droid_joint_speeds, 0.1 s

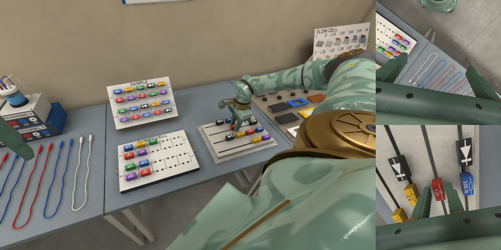R joints 82 86 -113 87 -107 65 -82, 321 -578 46, 0 0 -100, 90 -43 0, 28. L joints 140 25 -107 111 161 -98 106, 340 76 414, 0 0 -100, 0 100 0, 110. Torso joints 437. Base. Head -44 46. Camera 94 -56 596, 50 -48 -72, -69 -72 0

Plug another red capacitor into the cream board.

[-0.03, -0.03, -0.01, -0.04, 0.04, -0.05, 0.00, 0.75, 0.00, 0.00, 0.00, 0.00, 0.00, 0.00, 0.00, 0.00, 0.000, 0.000, 0.000, 0.00, 0.00, 0.00]
